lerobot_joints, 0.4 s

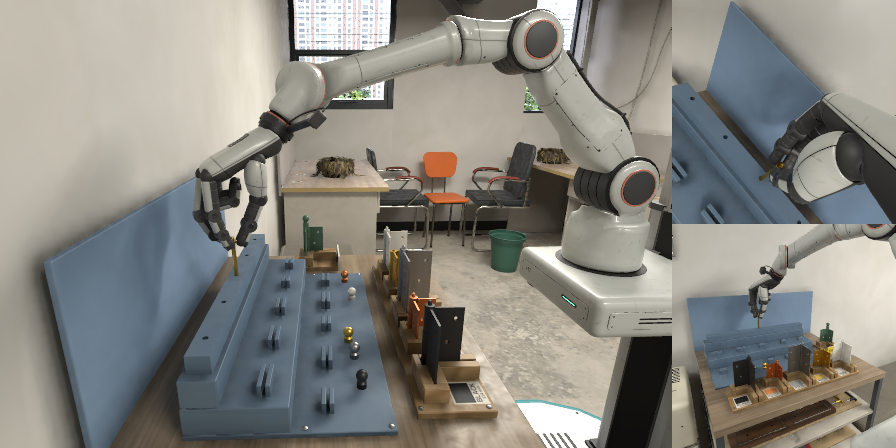R joints -5 36 70 7 43 -36, 829 136 138, 3 5 -100, 94 34 5, 3, tips 21 54 176, 34 78 178, 9 80 178, -14 57 88, -30 57 79. Torso joints 485. Base. Camera 675 801 359, -3 -96 -29, -100 4 0
{"j1.pos": -5.1, "j2.pos": 35.9, "j3.pos": 70.5, "j4.pos": 7.4, "j5.pos": 42.6, "j6.pos": -36.1, "grip.pos": 2, "thumb_x.pos": 21.5, "thumb_y.pos": 54.2, "thumb_z.pos": 176.1, "index_x.pos": 33.6, "index_y.pos": 77.8, "index_z.pos": 178.0, "middle_x.pos": 8.7, "middle_y.pos": 79.6, "middle_z.pos": 177.6, "ring_x.pos": -13.8, "ring_y.pos": 57.2, "ring_z.pos": 88.1, "little_x.pos": -29.7, "little_y.pos": 56.8, "little_z.pos": 79.1, "t1.pos": 485.0, "forward.pos": 0.0, "left.pos": 0.0, "turn_left.pos": 0.0}

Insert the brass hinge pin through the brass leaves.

{"j1.pos": -5.0, "j2.pos": 35.5, "j3.pos": 69.2, "j4.pos": 6.4, "j5.pos": 44.3, "j6.pos": -35.9, "grip.pos": 0, "thumb_x.pos": 22.5, "thumb_y.pos": 67.3, "thumb_z.pos": 172.1, "index_x.pos": 32.6, "index_y.pos": 70.8, "index_z.pos": 175.1, "middle_x.pos": 8.7, "middle_y.pos": 72.9, "middle_z.pos": 174.9, "ring_x.pos": -14.2, "ring_y.pos": 58.4, "ring_z.pos": 81.8, "little_x.pos": -29.7, "little_y.pos": 58.0, "little_z.pos": 75.1, "t1.pos": 485.1, "forward.pos": 0.0, "left.pos": 0.0, "turn_left.pos": 0.0}
